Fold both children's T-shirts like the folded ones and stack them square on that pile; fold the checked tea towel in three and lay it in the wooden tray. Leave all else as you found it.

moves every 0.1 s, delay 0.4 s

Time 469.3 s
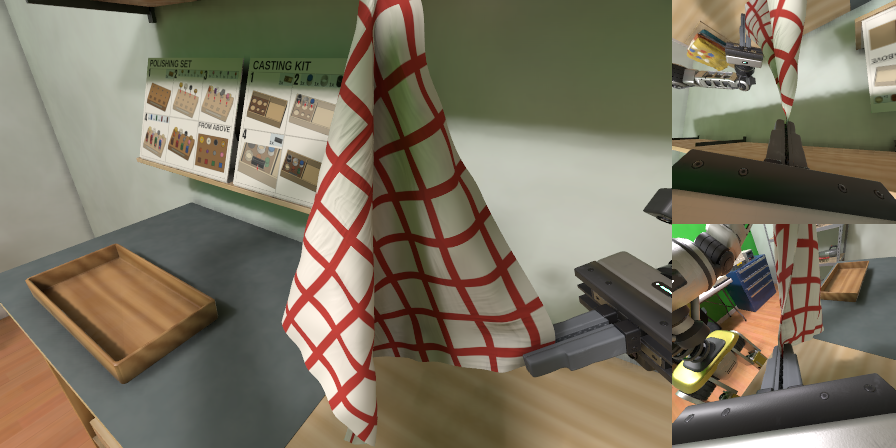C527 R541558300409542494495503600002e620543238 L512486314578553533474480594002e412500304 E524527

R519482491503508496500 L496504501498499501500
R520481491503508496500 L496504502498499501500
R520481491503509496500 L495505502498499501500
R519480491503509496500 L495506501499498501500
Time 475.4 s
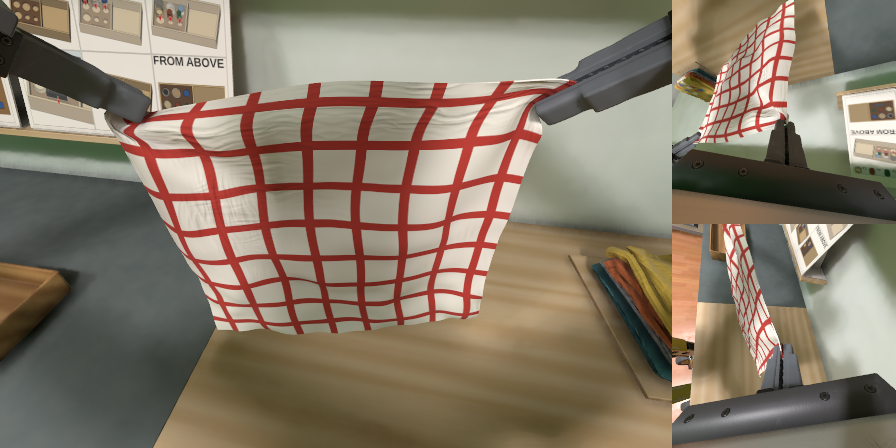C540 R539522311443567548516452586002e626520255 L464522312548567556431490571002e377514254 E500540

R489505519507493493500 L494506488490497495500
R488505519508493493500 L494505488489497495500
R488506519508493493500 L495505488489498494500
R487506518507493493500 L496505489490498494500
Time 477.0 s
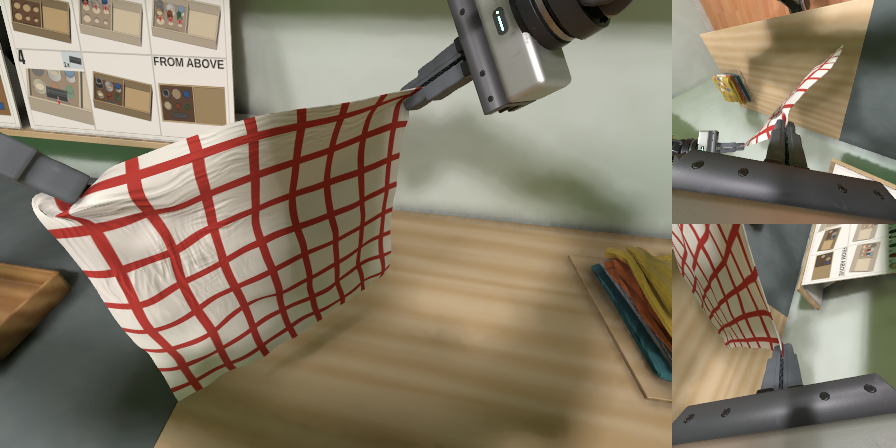C540 R519530339449567554468427561002e610515281 L458530295561576523426544551002e373522246 E500540

R482504512506495494500 L500504494488498498500
R482504511506494494500 L500504494488498498500e500497499
R481504511506494494500 L500504495489498499500e500497500
R481504511505495494500 L500503496490498501500
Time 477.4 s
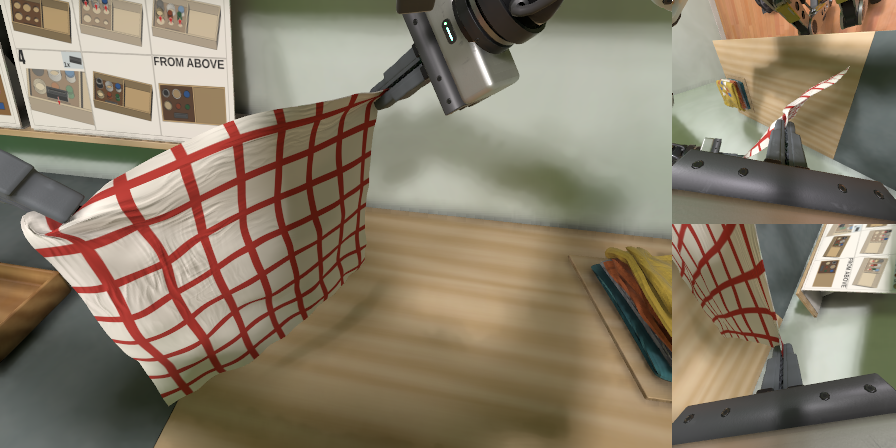C540 R511532344451567555456426551002e603514287 L458532292562578512426553540002e373522246 E500540

R480505511505495493500 L500505496490499502500
R479505510505494493500 L501505497491499503500
R478504509506494494500 L501505497491499503500
R478504509506495494500e478494508 L502504496491499503500
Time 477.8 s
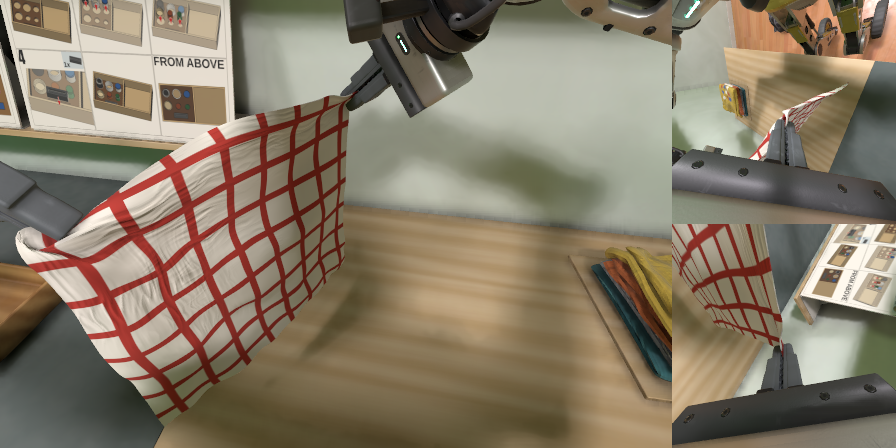C540 R503534349452567557446427541002e595514293 L458534290564577500426561528002e373521247 E500540

R478505509505495493500 L502505497491499503500
R477504509505494493500 L502505497491499503500
R476504509505494494500 L503505497491499503500
R475504508505494494500 L504504498491499503500
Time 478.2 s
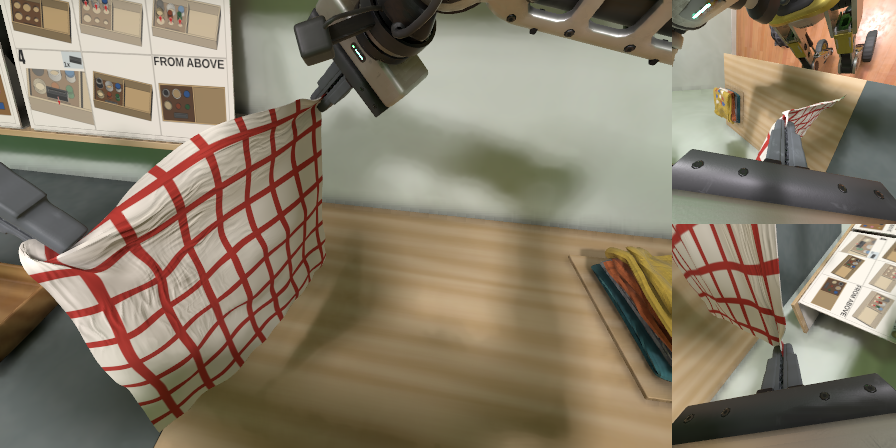C540 R494536353454567558436430531002e586513297 L458536289561579491423561518002e374520250 E500540

R475504507505495494500 L503504498491499503500
R479504506505496495500 L503503498492499502500
R485503505504497496500 L502503499494500501500
R493501503502498498500 L501502499497500501500
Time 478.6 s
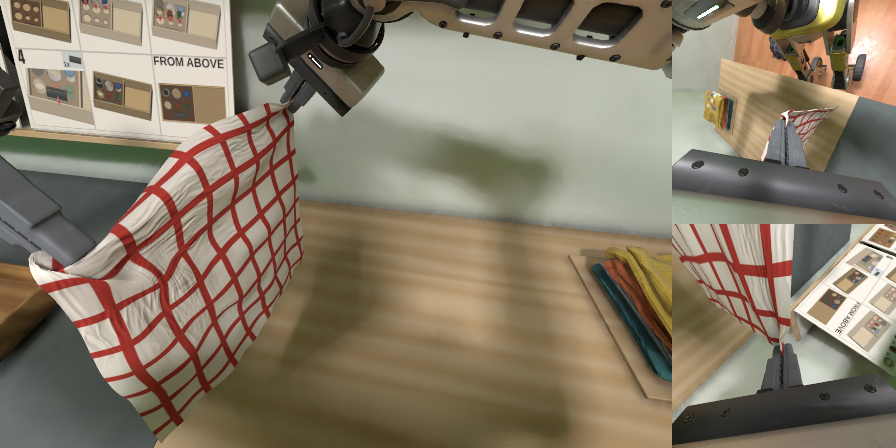C540 R484538357456568559427435520002e576511301 L459538287557580481420559509002e376518254 E500540

R498500501
hold
hold
hold
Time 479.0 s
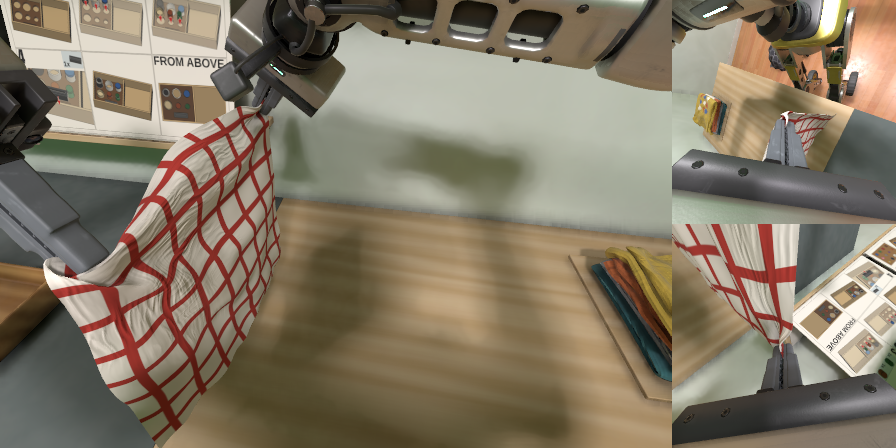C540 R475539360457567560421439511002e567510302 L461539287555579473418558501002e377517258 E500540

hold
hold
hold
hold
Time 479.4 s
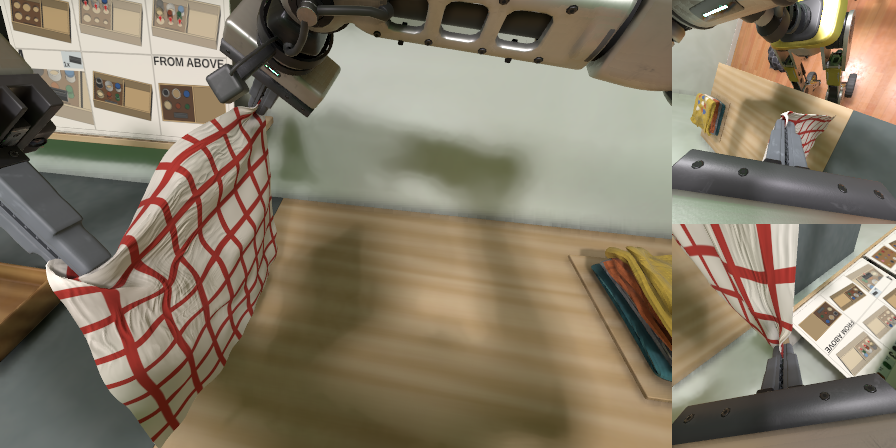C540 R474539360457567560421440510002e566510303 L461540287555579472418557501002e377517258 E500540

hold
hold
hold
hold
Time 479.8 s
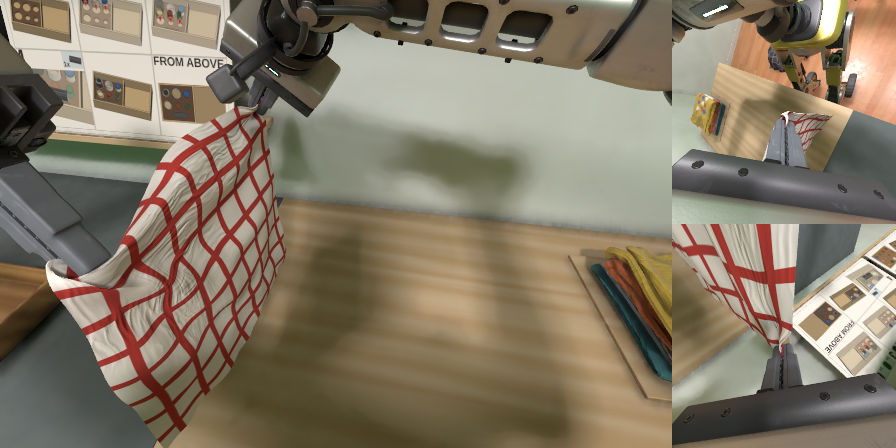C540 R474539360457567560421440510002e566510303 L461540287555579472418557501002e377517258 E500540

hold
hold
hold
hold
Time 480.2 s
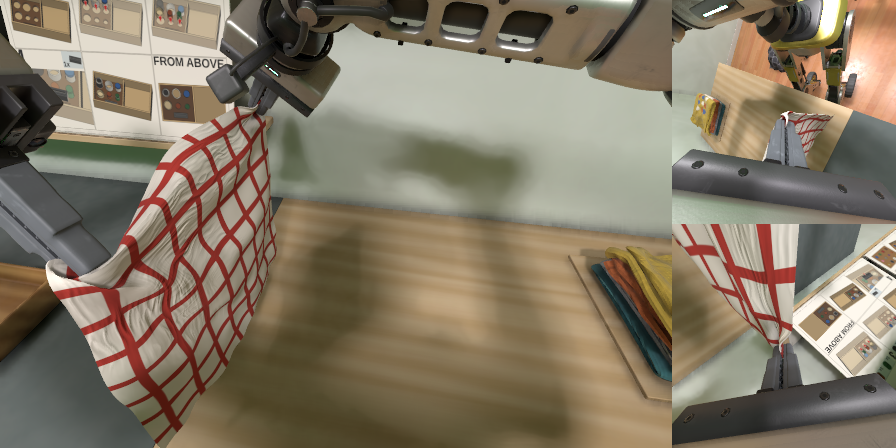C540 R474539360457567560421440510002e566510303 L461540287555579472418557501002e377517258 E500540

hold
hold
hold
hold
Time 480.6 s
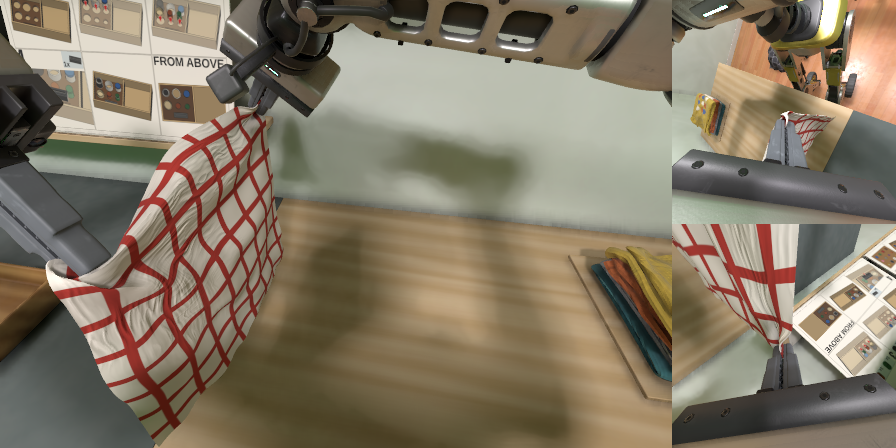C540 R474539360457567560421440510002e566510303 L461540287555579472418557501002e377517258 E500540

hold
hold
hold
hold
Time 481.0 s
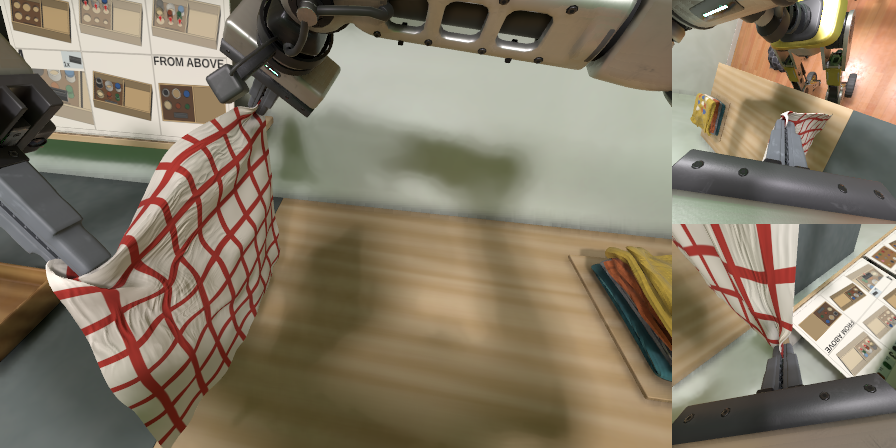C540 R474539360457567560421440510002e566510303 L461540287555579472418557501002e377517258 E500540

hold
hold
R504505500 L504504498
R507510500500500499500 L508509496501500500500
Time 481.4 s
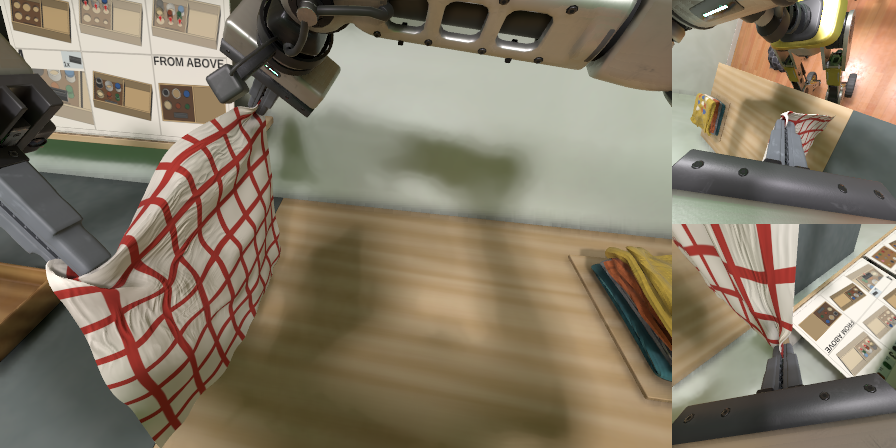C540 R474539360457567560421440510002e566510303 L461540287555579472418557501002e377517258 E500540

R512515500 L512514495502500500500
R515518500 L514517494502500500500
R518519499499500499500 L516518494e502497504
R519518499499499499500 L518518494501500500500
R520517498499499499500 L519517494
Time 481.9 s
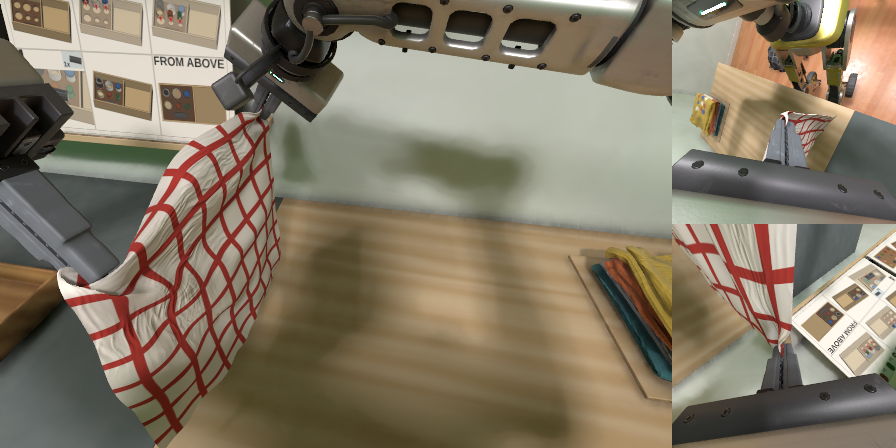C540 R476541359457567560421440510002e567511303 L462542286555579473418557501002e377517259 E500540

R521517498499499499500 L520517494
R521517498499499499500 L520516495
R522517498499499499500 L520516495
R521516498499499499500 L519517495
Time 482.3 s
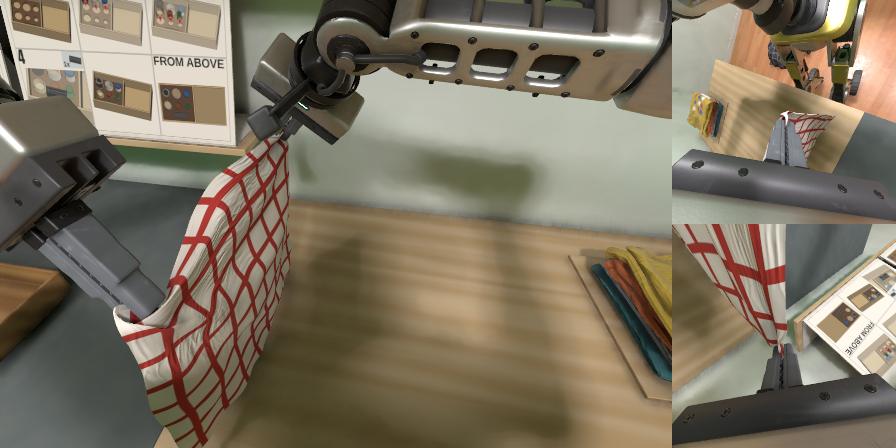C540 R481548359457569559420441510002e574515302 L468548285555580475418557501002e378517261 E500540

R520517497498499499500 L519517495
R520517497498500498500 L519517495501500500500
R521517498498500498500 L519517494
R521517498497499499500 L519517494501500500500e512496516
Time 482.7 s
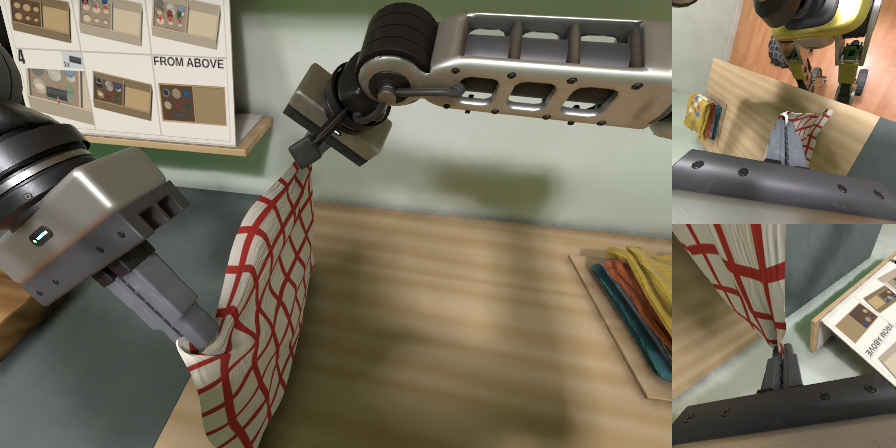C540 R491556357456570556419442509002e582518300 L477556283555580475418557502002e382516267 E500540

R520518497497499499500 L519517495501500499500
R520517498498499499500 L519517495
R519517498498499499500 L518518495501500500500
R520518497498499499500e513503492 L519518495
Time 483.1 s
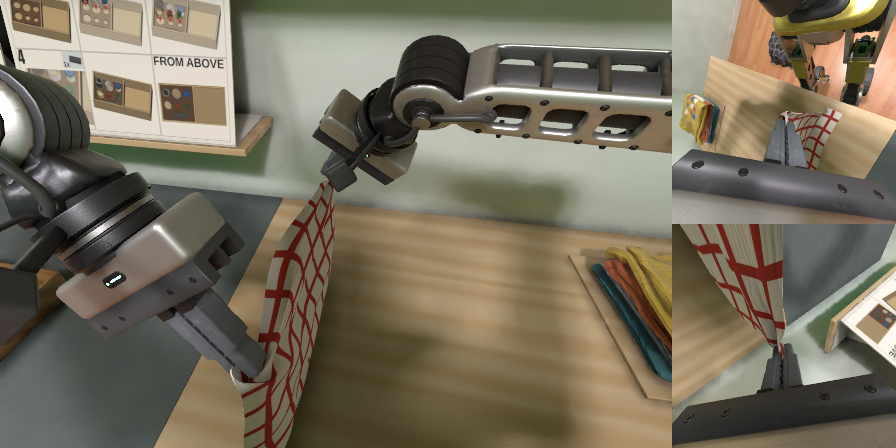C540 R499563356457573554417444510002e589522298 L485563281555580476418557502002e386516274 E500540

R520518497498500498500e513503492 L519517495501500500500
R520517498498500498500 L519517495501500499500
R519517498498499499500 L519517495501500499500
R520517497498499499500 L518518494501500500500
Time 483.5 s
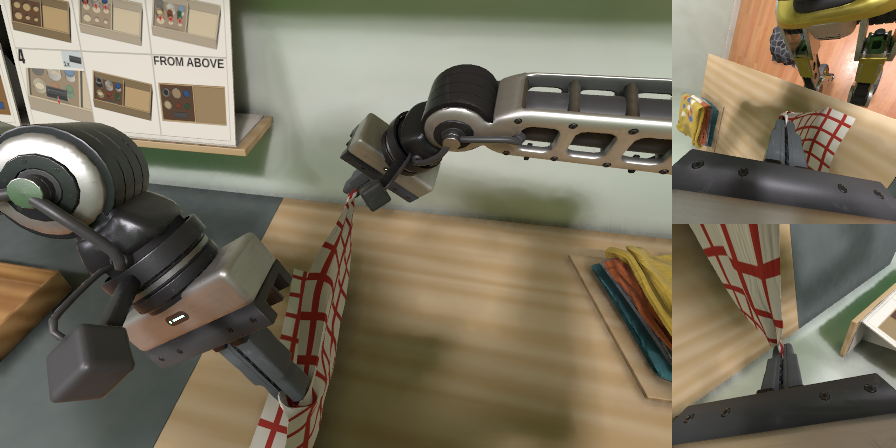C540 R507571354457575549417446510002e595525295 L493570280555581478418557502002e393515281 E500540

R520516497498499499500 L519517494
R519517497497499499500 L519517495501500500500e526498516
R519518498497499499500 L519517495e527500515
R520517498497499498500 L518517495502500499500e527501513
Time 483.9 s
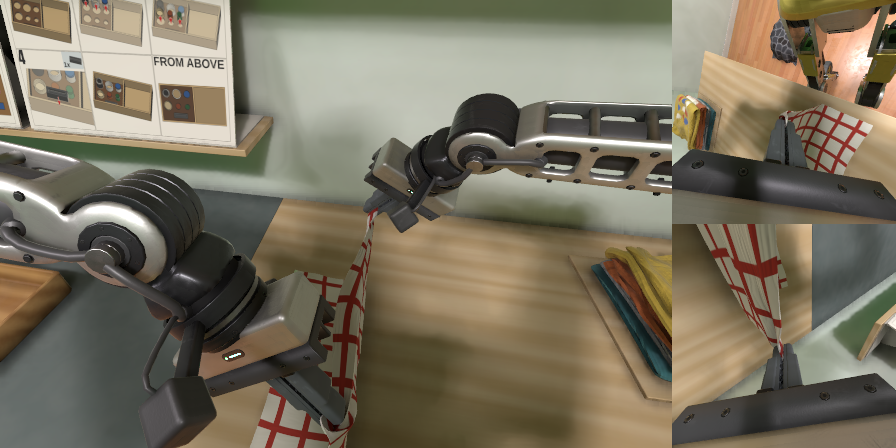C540 R515578353458578546415448511002e600528292 L501578279556581480418557503002e401515289 E500540

R520517498497499498500 L518518495
R519517497497499498500 L519517495502500500500
R520518498497499498500 L519517495502500500500
R520518498497499499500 L519517495502500500500
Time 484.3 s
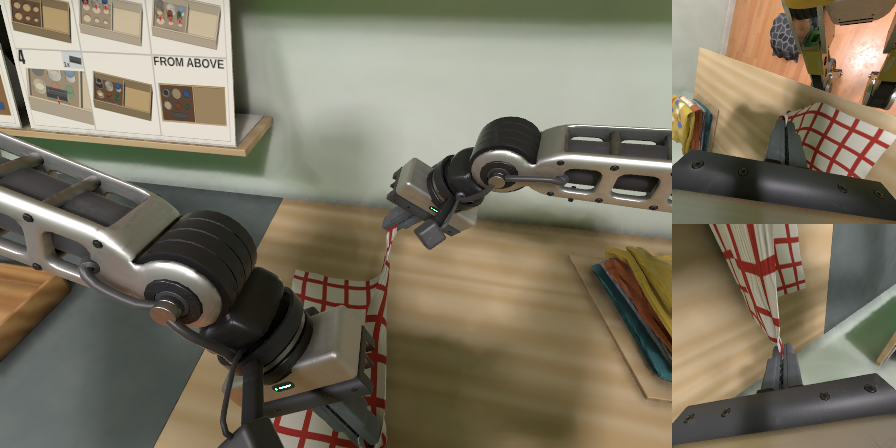C540 R522585351458580543414449511002e605530288 L508585277555581481418557503002e412515296 E500540

R519518497497499499500 L518518494502500500500
R519517497497499498500 L519517494502500500500
R519517498496499498500 L519517495502500499500
R519517498496499498500 L519517495502500499500
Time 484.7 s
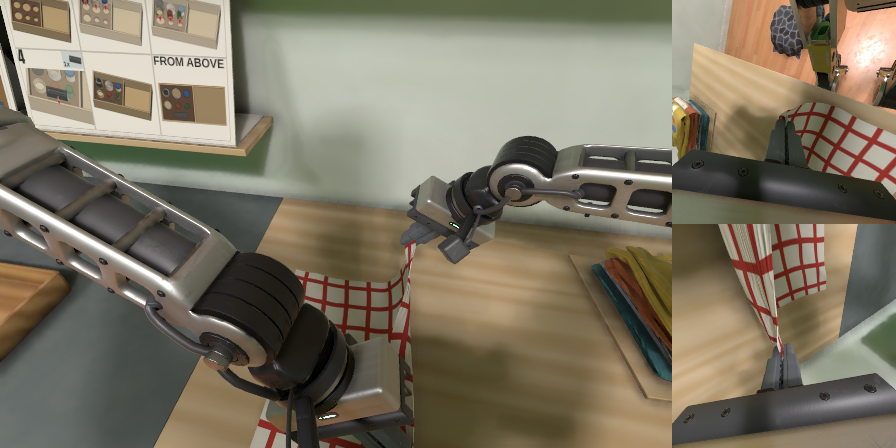C540 R531593350460584537413453511002e608533285 L517593276555582484418557504002e423518301 E500540

R519517498497499498500 L519517495502500500500
R520516497497499499500 L520516494502500500500
R521515497497499499500 L520515494502500500500e523518501
R521515497497499498500 L520514494502499500500e524515500
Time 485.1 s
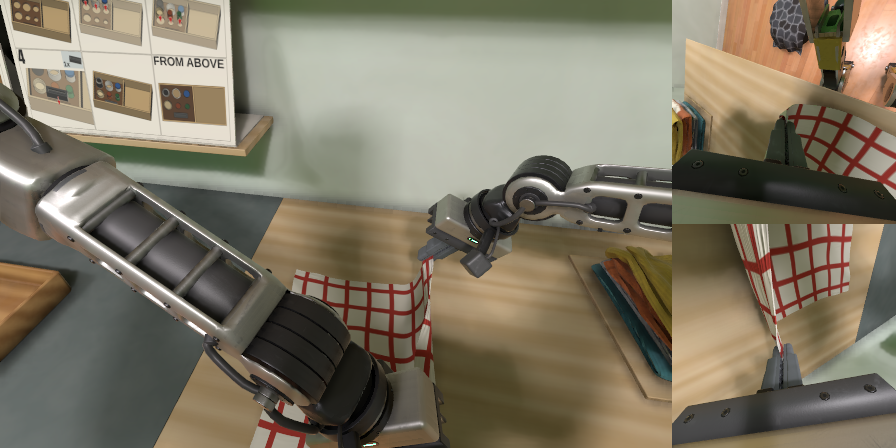C540 R538601348461586532411455512002e611535283 L525601274555582487417556506002e433526305 E500540

R521514498497499498500 L520514494502499500500
R521513497496499499500 L521514494503500500500
R521512497496500500500 L521512494503500500500
R518509498497500500500 L518509494503500500500
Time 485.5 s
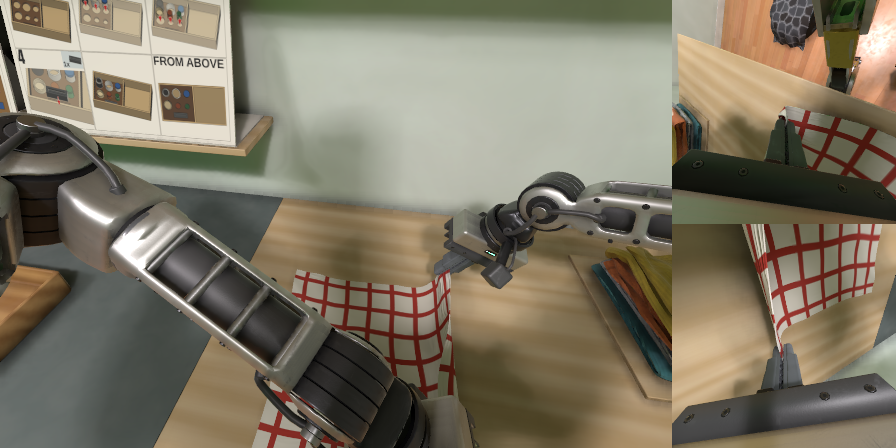C540 R547608347462589526410458513002e613538280 L533608273555583491417556507002e442535306 E500540

R514507499497500500500 L514507495503500500500
R508503500
R503500501 L502501498500500500500
hold
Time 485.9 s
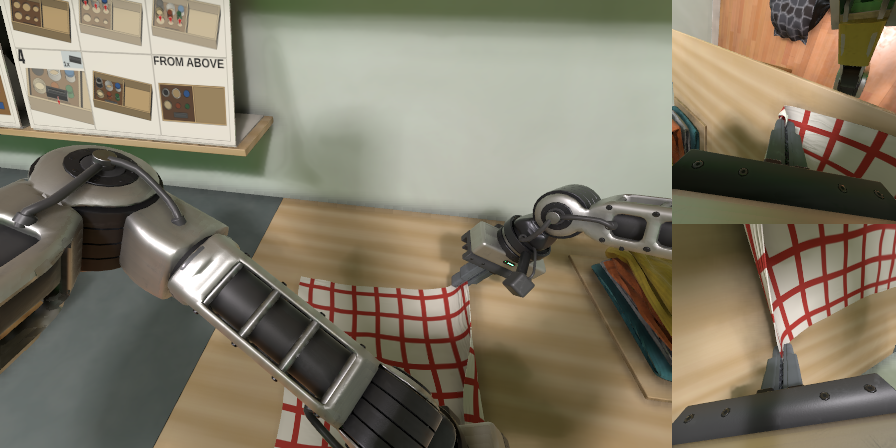C540 R555614345463591520409460513002e614540278 L542614271555584495417555508002e452541305 E500540

hold
E499502
L501499497 E490518
E476544
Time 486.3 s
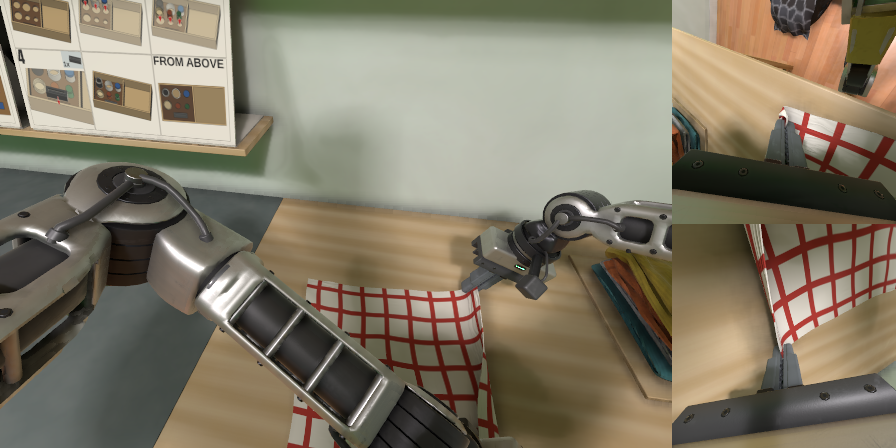C540 R559616344463591517409460514002e615541277 L545616271554584498416554508002e456544304 E500540

E464566
E462569
E472550
hold
R500499502501500500500
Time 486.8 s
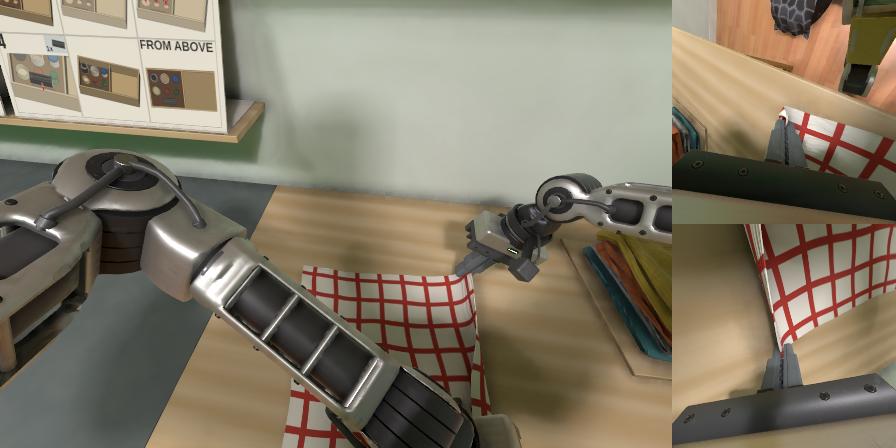C544 R555615347462591516409460511002e613539282 L544614273554584500416554505002e454543303 E498544

Re499495502
hold
hold
hold
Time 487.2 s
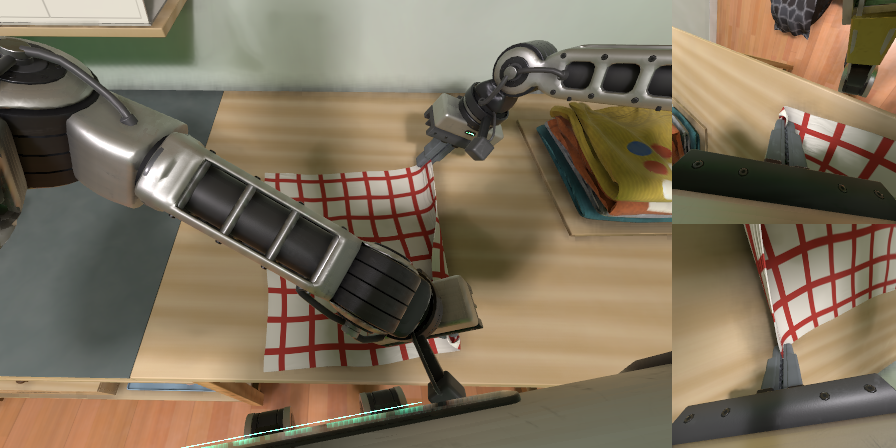C558 R539610357461591511408460499002e605535300 L538610282554584507416554494002e445538300 E490557

R501497502500501501500 L504495498497502497500
R502496502500501502500 L508490498495503494500
R503496502499500503500 L510487498494503492500
R503497502499500503500 L509487497495503492500
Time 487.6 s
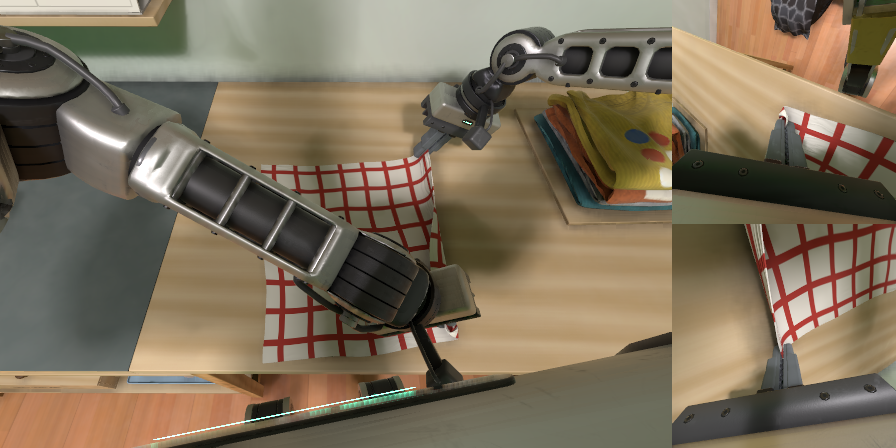C558 R538610357461591511408461498002e605533301 L538609282554584508416554494002e444538300 E490558

R502497502 L506491497497502495500
hold
L502499497499501499500
L501499497
